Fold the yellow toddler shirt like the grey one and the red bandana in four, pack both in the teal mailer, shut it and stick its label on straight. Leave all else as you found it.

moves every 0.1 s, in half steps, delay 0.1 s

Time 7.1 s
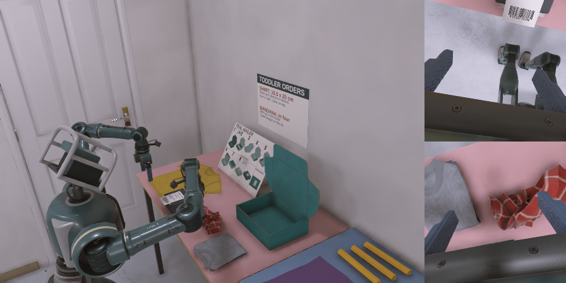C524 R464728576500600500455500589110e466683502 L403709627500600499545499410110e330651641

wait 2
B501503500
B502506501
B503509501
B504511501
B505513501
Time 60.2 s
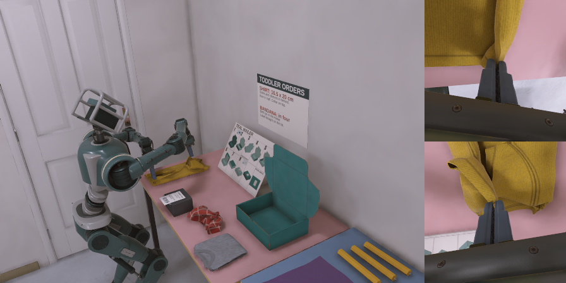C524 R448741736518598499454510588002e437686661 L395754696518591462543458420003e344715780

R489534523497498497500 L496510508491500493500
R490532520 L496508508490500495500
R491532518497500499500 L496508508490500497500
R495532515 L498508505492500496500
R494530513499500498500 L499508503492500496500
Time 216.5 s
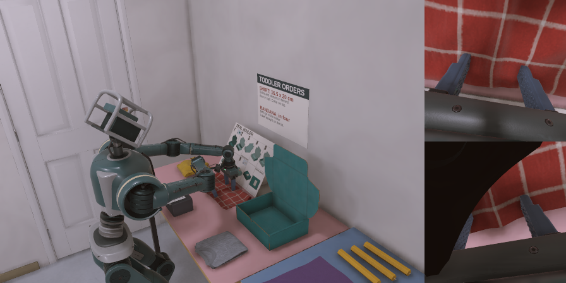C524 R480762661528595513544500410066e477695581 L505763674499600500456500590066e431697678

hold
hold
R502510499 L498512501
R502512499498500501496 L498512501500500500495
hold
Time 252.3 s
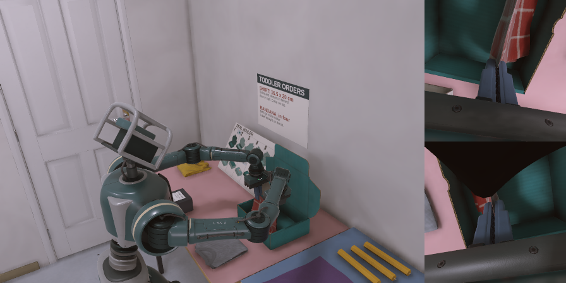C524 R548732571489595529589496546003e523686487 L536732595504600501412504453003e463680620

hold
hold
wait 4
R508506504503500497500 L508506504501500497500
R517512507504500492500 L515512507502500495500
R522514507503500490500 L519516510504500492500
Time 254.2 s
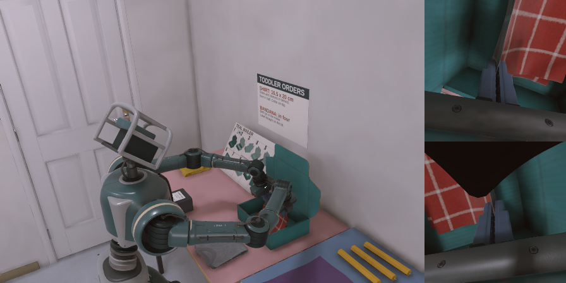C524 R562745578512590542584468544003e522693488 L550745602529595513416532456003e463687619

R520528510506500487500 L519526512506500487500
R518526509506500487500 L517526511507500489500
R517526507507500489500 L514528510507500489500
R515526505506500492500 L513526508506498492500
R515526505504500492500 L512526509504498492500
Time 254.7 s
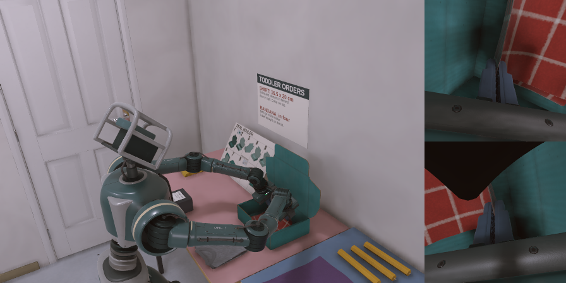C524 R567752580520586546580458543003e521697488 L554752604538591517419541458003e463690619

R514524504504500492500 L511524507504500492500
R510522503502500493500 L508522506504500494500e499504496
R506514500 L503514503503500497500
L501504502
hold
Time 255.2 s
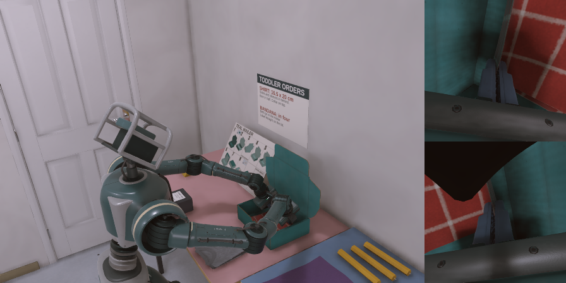C524 R569757582524584548578453542003e520700490 L556757605542588520422547459003e463693617

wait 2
R501496497502502499510 L499498503500500500510
R501494497502502499513 L499496503500500500513
R500494500 L501494502
R501494502500500500506 L502494499500500500507
R501494502 L502496499
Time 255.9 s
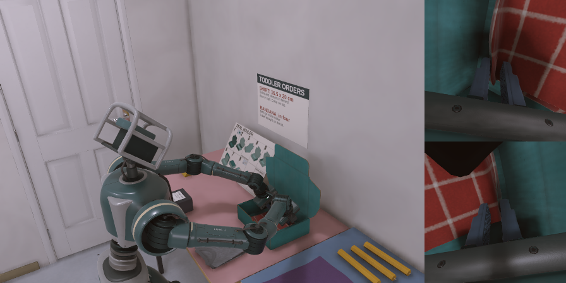C524 R569756581525584549578453541016e520700489 L556757606542588520422547459016e463693618

L502496499
hold
hold
hold
R497492499500502500503 L499494498502500499500
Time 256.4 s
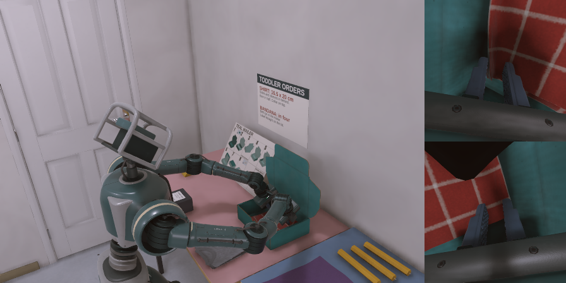C524 R569756581525584549578453541022e520700489 L557756606542588520422547459022e463692618

R496486499500500500504 L497486497502500499503
R493480498 L494478496
R492476496498500501500 L492474494
R490470495 L489472493
R485466495498500501504 L487466494499500503504
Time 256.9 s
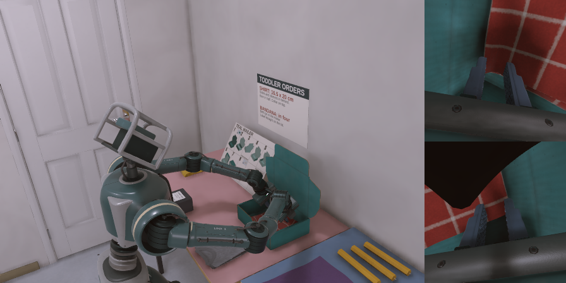C524 R567750581525584548578453541026e521697487 L555750604543588521422547459025e462689620

R482460491498500505500 L485460493496500508500
R481456490493500511500 L480456490494500513500
R478452486493500515500 L476452492492500513500
R476448485493500515500 L473448490492500513503
R475446483492500513500 L471446491493500515500
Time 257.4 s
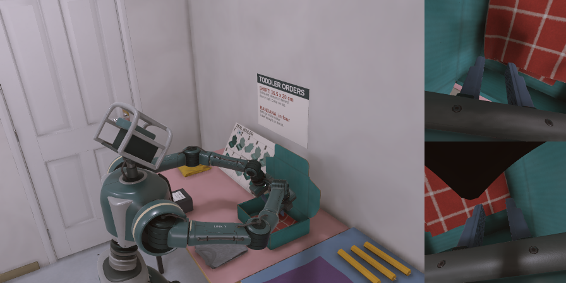C524 R562737577517588543582463543030e523690485 L549737602533593516418537457032e461683623

R472446482492500513503 L469446490493500515500
R474448481494500513500e503484497 L469448492494500513500e494466508
R479454482495500510500e502474489 L472454493495500510500
R486474490 L483472495
R495490498499500503500
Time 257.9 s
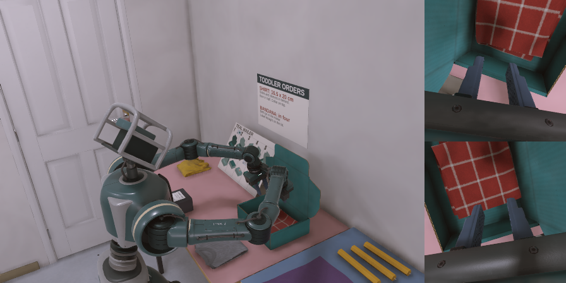C524 R556725573509592539585473544033e524683483 L542725600524596511414526455032e460676625

hold
hold
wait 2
B500501500
B500503500
B500505500
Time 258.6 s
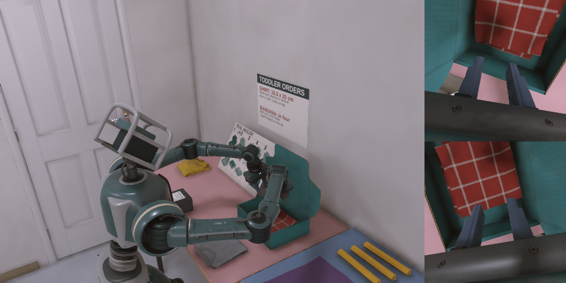C524 R556725573508592538586474545033e523683483 L542725600524596511414526455032e460676625

B500507500
B500510500
B500513500
B500515500
B500517500
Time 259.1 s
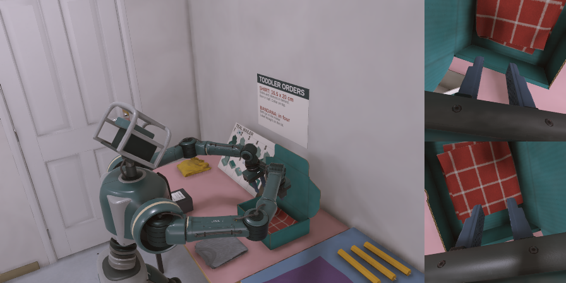C524 R553725578508592538586474545033e521683489 L539725605524596511414526455032e457676631

B500520500
B500522500
B500524500
B500526500
B499528500
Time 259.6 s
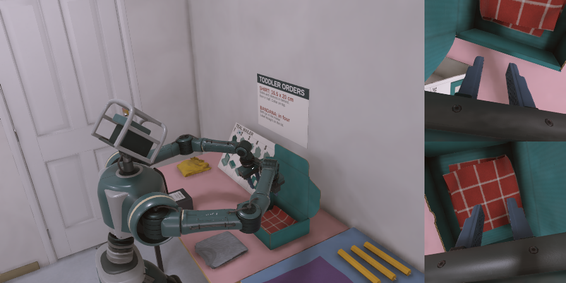C524 R548725589508592538586474545033e515683500 L534725616524596511414526455032e451676642

B499530500
B500531500
B500533499
B500534499
R500500500 B500535500
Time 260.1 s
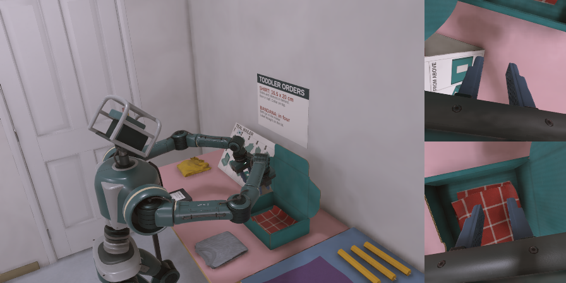C524 R541725602508592538586474544033e509683512 L527725629524596511414526455032e445676654

B500536500
B500538500
B500539500
B500539500
B499539500
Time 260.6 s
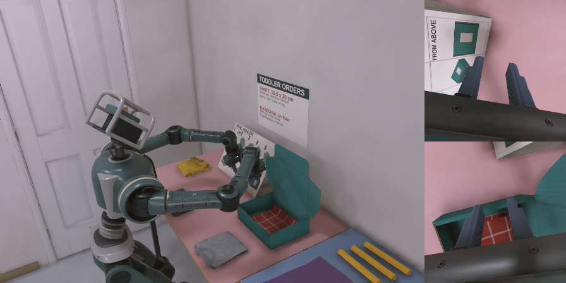C524 R531725622508592538586474544033e498683534 L517725649524596511414526455032e434676676

B499539500
B500540500
B500540500
B500539499
B500539499
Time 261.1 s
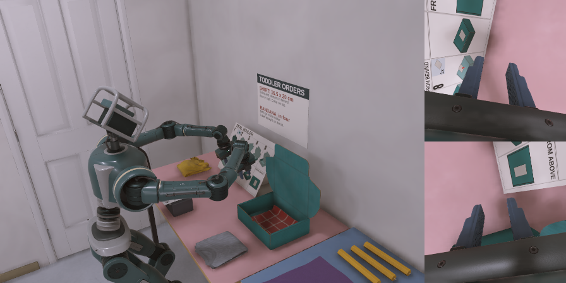C524 R522725642508592538586474544033e488683553 L508725669524597511414526455032e425676695

B500538500
B500538500
B500537500
B500536500
B499534500
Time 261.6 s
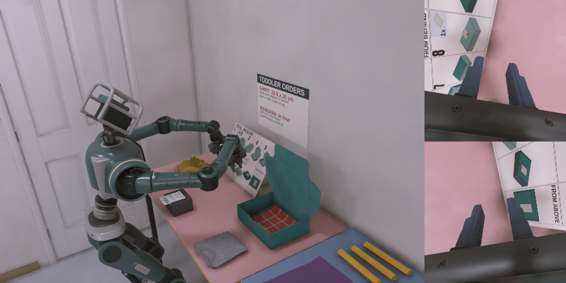C524 R513725658508592538586474544033e481683568 L499725685524596511414526456032e417676710

B499533500
B500531500
B500530500
B500528500
B500526500
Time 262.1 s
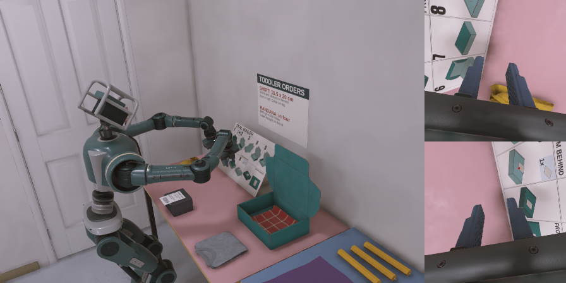C524 R505725674508592538586474544033e473683584 L491725701524596511414526456032e409676726

B500524500
B500522499
B500520499
B500518500
B500516500
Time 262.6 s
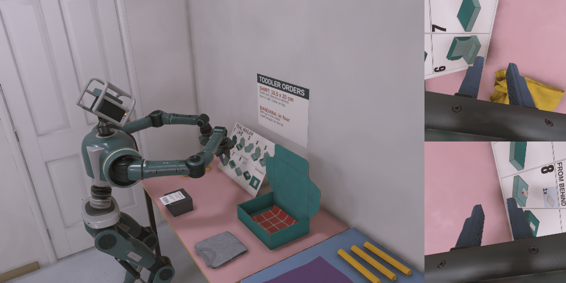C524 R499725687508592538586474544033e466683597 L485725714524596511414526456032e403676740

B500513500
B500510500
B500508500
B500506500
hold
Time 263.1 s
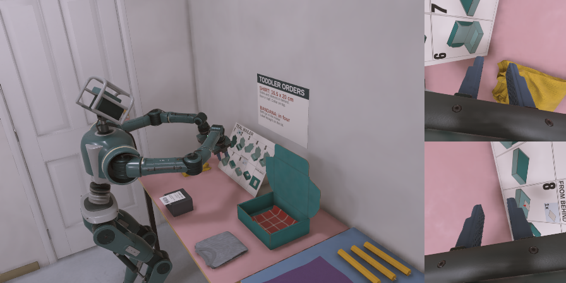C524 R496725692508592538586474544033e464683602 L482725719524596511414526456032e400676745

hold
hold
hold
hold
R482500510496502495503 L482500510494502496503
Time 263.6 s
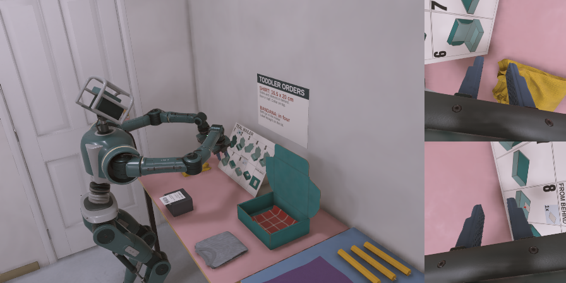C524 R496725692508592538586474544033e463683602 L482725720524596511414526456032e400676745

R464502519491504493505 L465502521491504493505
R452502526488506489500 L455502529488506489500
R450504526488506489503 L452504526487508488503
R448506527487506488500 L449506524485508488500
R444508528485508488503 L446508528485506488503
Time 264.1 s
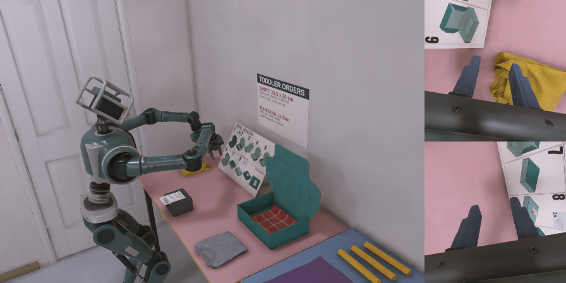C524 R487725697516594531586471543041e463681607 L473726725531595502415529457040e389679758

R442512527485508486500 L444508528485508486500
R440512528485508486503 L441512525483508487503
R437514526485508486500 L438514524483508487500
R437516526485508486503 L440514523482508485503
R437516525485508486500 L440514521482510485500e403512532
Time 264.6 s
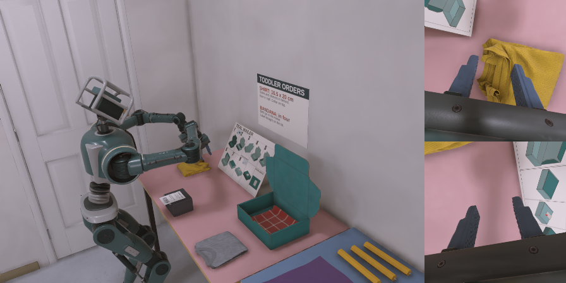C524 R469729705531594514584466541050e459678625 L456729733544588484416534459049e361687775

R438516522485508486500 L439516519485510486500
R438518522491506486500 L440518517491506486500
R438520522500502487500 L441520514500502487500
R438526518504500488500 L443524512504500488500
R442528516506500487500 L443526512504500488500
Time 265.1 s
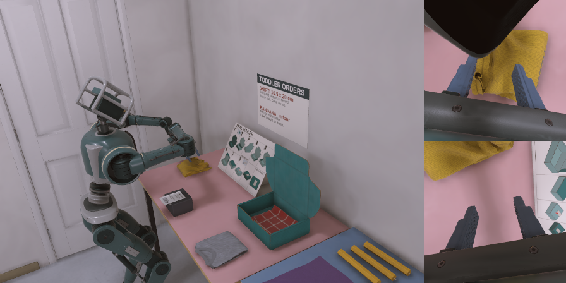C524 R452734712544590506581458539050e453679639 L440734737554580474419542460049e337688779

R444530516507500489500 L444530509507500489500
R445530513507500489500 L447532506507500489503
R449530512505500490500 L451532505505500490500
R453530510503500490503 L455530505505500490500
R457528509504500492500 L459528504506500492500
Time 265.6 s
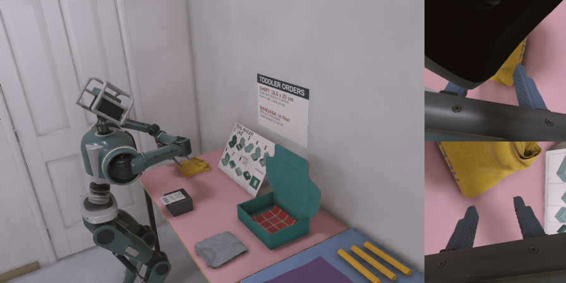C524 R437742715553584510576447537050e446683648 L425742740563575479424553463052e319687777

R462526507504498492500 L465526502504500492500
R478516504502498495500 L478516499
hold
L500500500
hold
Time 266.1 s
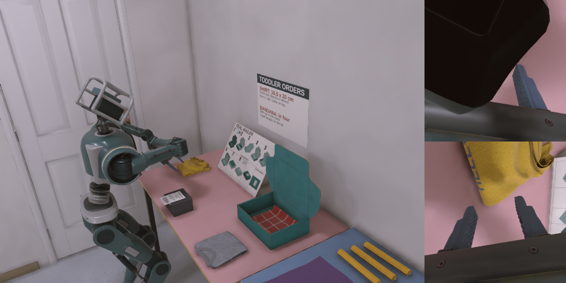C524 R430746716557581512573442536053e443685651 L419746740566572480427557464052e314686776

hold
hold
R502510499499502503500 L503510501
R504520499 L507518502499500503500
R504526501499500504500 L509524501498502505500
R507526502498500505500 L510524503498502505500
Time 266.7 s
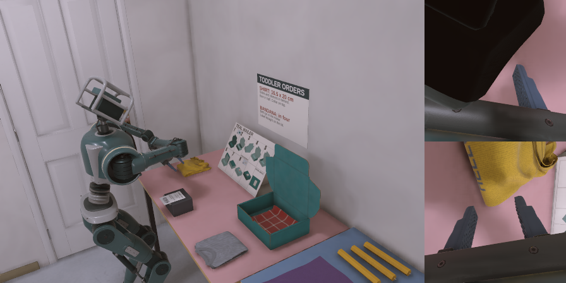C524 R431748716556582512574444536053e443686651 L419748740566573480426557464052e315687776

R512526504498500505500 L513524506498500505500
R513524506498500505500 L513522506498500505500
R515522505498500505500 L515520505498500505500
R515518505 L515518507498500505500
R515514507499500503500 L516516509499500504500
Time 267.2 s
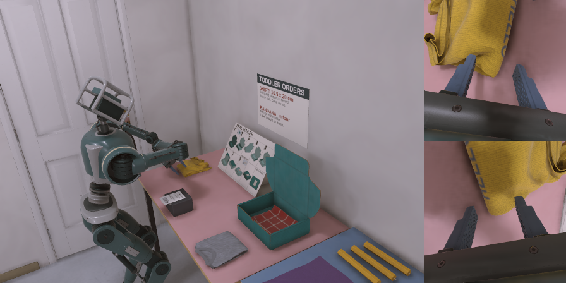C524 R434756718552585510577448537053e444690650 L423755742561576477423551463052e322691777

R515510507499500503500 L516510509
R510506505499500503500 L510506505
hold
hold
hold
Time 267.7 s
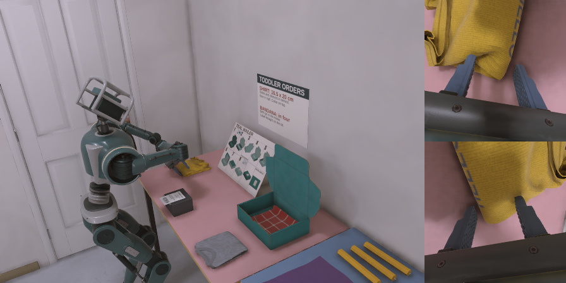C524 R437758719551586509578450537053e444691650 L426757743560576477422550463052e324692778

R500502500500500500495 L500500500498500501496
R501502502500500500489 L500502500498498501490
R499504503500498500500 L500504500
R498504501500498500494 L500504500500500500493
R500504500 L500504500
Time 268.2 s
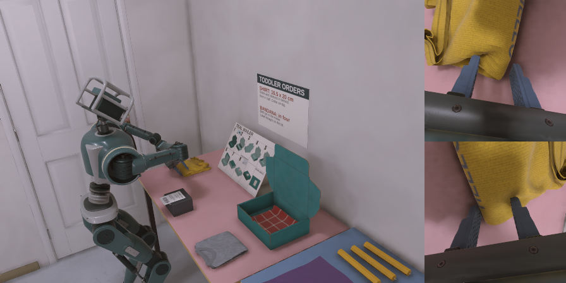C524 R437758719550586509578450538036e443691650 L426758743560576477422550462035e324692778

R500504500500500500491 L500504500500500500494
R500504500 L497504499
R500504500500500500495 L497504499500500500494
L498504501
R497504499500500500493 L500504500500500500492
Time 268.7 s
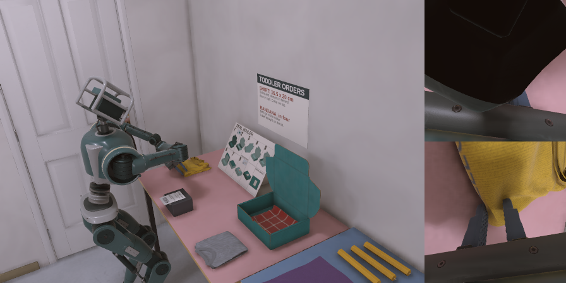C524 R437759719550586509578450538022e443692650 L426758743560576477422550462023e324692778

L499504498
R497504499500500500495 L497504499500500500495
hold
L500502500
R500502500500500500496 L500502500500500500497
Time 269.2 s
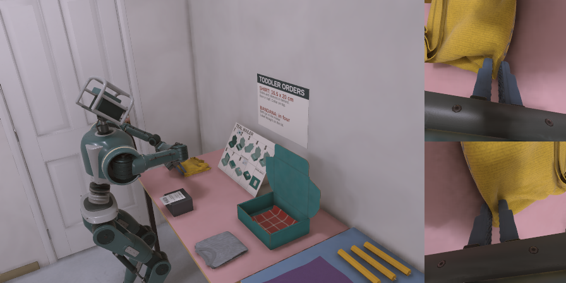C524 R436760719550586509578450538011e443692650 L425759743560576477422550462011e324692778

L500502500500500500497
R497504499
hold
L498500501
hold
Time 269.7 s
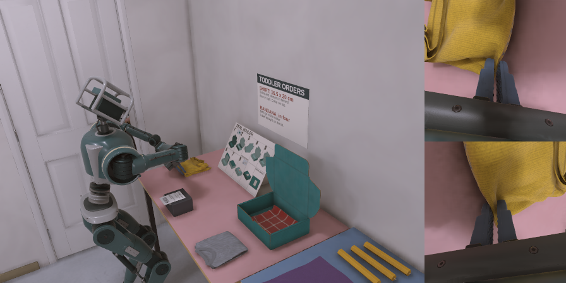C524 R436760719551586509578450538008e443692650 L425760743560576477422550462006e324693778

hold
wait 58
L501494497498500505500
L500488494496500508507
L500486494495500510500
L499486496494500513514
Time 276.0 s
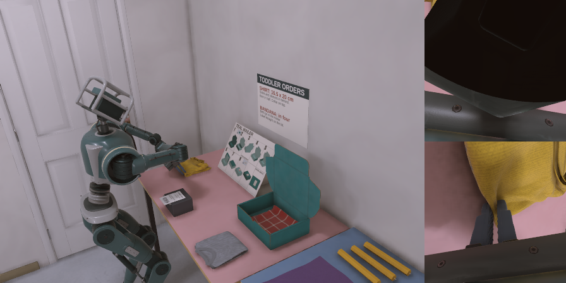C524 R436760719551586509578450538008e443692650 L425758742557578476420546461013e325692778

L503486497493500515500e518488504
L504488499491500518515e522494503
L506490500491500518500e524500502
L507492502492500520513e529500503
L507494502492498520500
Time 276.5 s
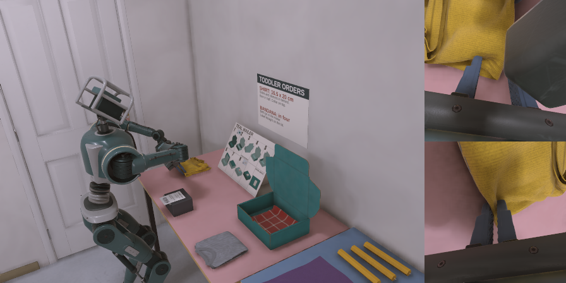C524 R436760719550586511579450537008e444692649 L425756742547583470415533459037e328691778

L506496500491498518500
L503504501495500515500
L503512501497500510500
L501518502498500507500
L500518500498500505500
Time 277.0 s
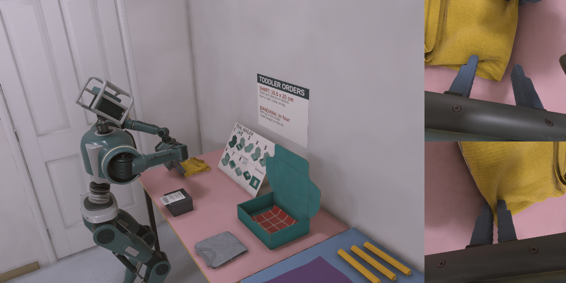C524 R436760719551586510578450538008e443692650 L426757742534587465412517457046e335692778

L500510500
L501504502
hold
hold
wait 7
L501504497
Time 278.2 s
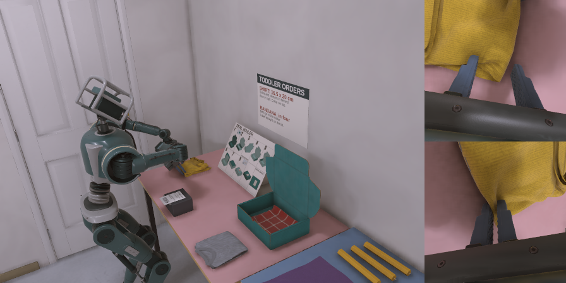C524 R436760719551586509578450538008e443692650 L426758742533587464411516457046e336693778

L501506497
L501506497
L503506497
L503506497
L502506499
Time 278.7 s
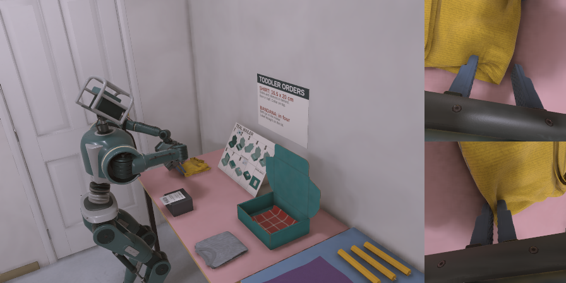C524 R436760719551586509578450538008e443692650 L427760741533587464411516457046e337693778

L502506499
L503506497500500500495
L503506497
L503506497
L502506499
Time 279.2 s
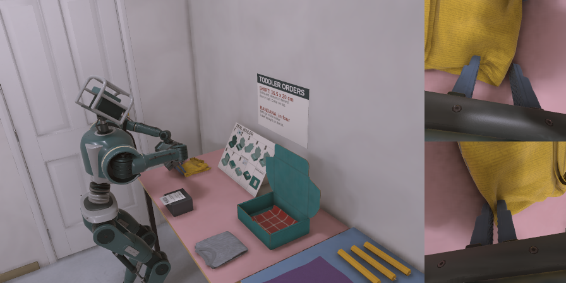C524 R436760719551586509578450538008e443692650 L427761741533587464411516457041e338694778

L502506499500500500494
hold
L504504501499500498493
hold
L502504499
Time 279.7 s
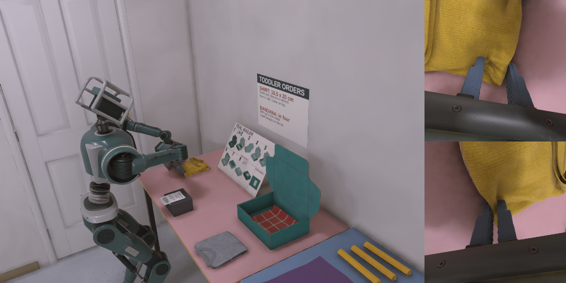C524 R436760719551586509578450538008e443692650 L427761741532587463411515457029e338694778

hold
L502504499500498500495
L502506499
hold
hold
L502504499500500500494
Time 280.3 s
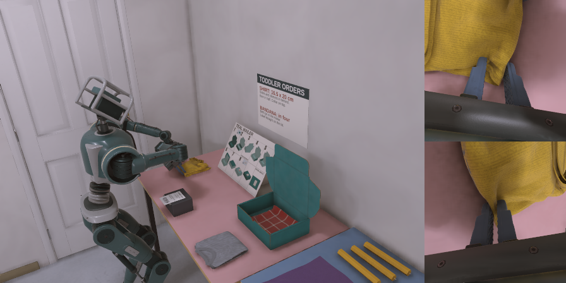C524 R436760719551586509578450538008e443692650 L427761741533587464411515456025e338694778

hold
hold
L500506500
L502506499500500500494
hold
hold
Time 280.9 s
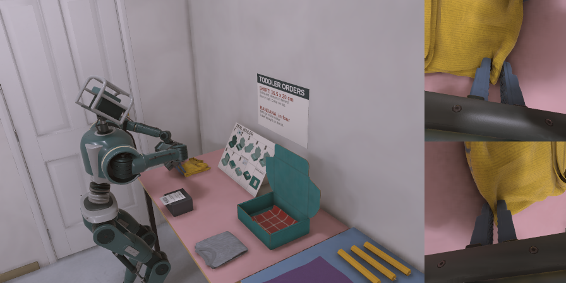C524 R436760719551586509578450538008e443692650 L427761741533587464411515456014e338694778

hold
L499506498500500500493
L499506498500500500493
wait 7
L500508500
hold
L497508499
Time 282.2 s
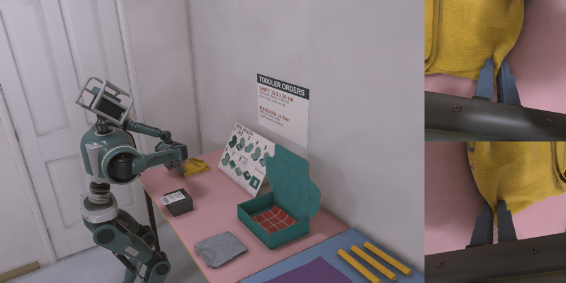C524 R436760719551586509578450538008e443692650 L428761741534587464411516456008e338694778

hold
hold
hold
hold
hold
hold
hold
hold
L498506501
hold
L499508498
hold
L498508501
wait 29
R503490501 L501496502
R507476502499500504500 L503482503
R510468503 L507472502500500500500
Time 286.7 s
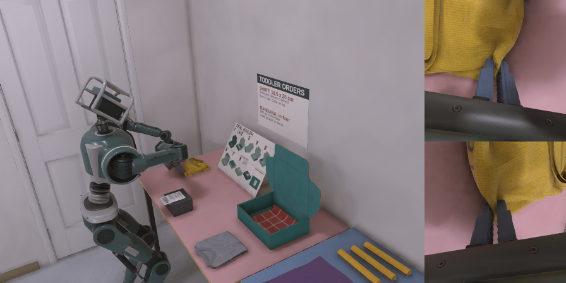C524 R436758719550586509578450538008e443691650 L428760741533587464411516456007e338694778

R510464505499500504500 L508466504499500498500
R510462505499500504500 L508462506
R510458505499500504500 L510460505499502498500
R510456505498500505500 L512458504497502499500
R513456506498500505500 L510456505
